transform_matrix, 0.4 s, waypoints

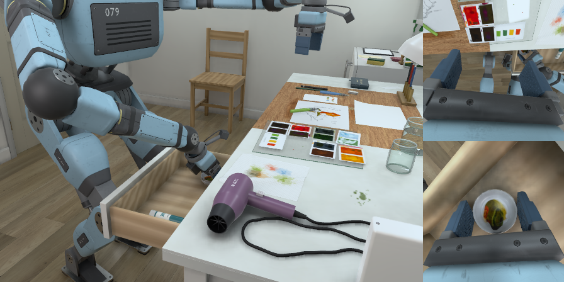R 491 -22 34, 20 55 -81, 94 -35 0, 70. L 666 212 414, 0 0 -100, 0 -100 0, 94. Camera 1027 -843 570, -51 76 -40, 83 56 3
right matrix: 0.279 0.939 0.203 0.491 0.760 -0.345 0.551 -0.022 0.587 0.001 -0.809 0.034; gripper: 0.070
left matrix: 1.000 0.001 -0.001 0.666 0.001 -1.000 0.000 0.212 -0.001 0.000 -1.000 0.414; gripper: 0.094

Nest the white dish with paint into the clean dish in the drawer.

right matrix: 0.290 0.934 0.207 0.491 0.757 -0.356 0.548 -0.022 0.586 -0.002 -0.811 0.034; gripper: 0.081
left matrix: 1.000 0.001 -0.001 0.666 0.001 -1.000 -0.001 0.212 -0.001 0.001 -1.000 0.414
